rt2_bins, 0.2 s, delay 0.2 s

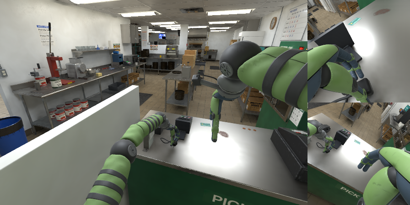R 522 -11 1396, 0 0 -100, 100 0 0, 118, tips 15 -28 141, 23 110 144, 6 110 144. L 899 194 1002, -5 -15 -99, -95 30 0, 47, tips 15 -11 147, 23 -72 143, 6 -74 144. Camera 61 33 1659, 86 32 -39, 35 -94 0

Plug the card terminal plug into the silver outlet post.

0 128 128 128 128 128 128 0 128 128 128 128 128 128 128 128 128 128 128 128 128 128 128 151 128 126 128 128 131 128 128 131 128
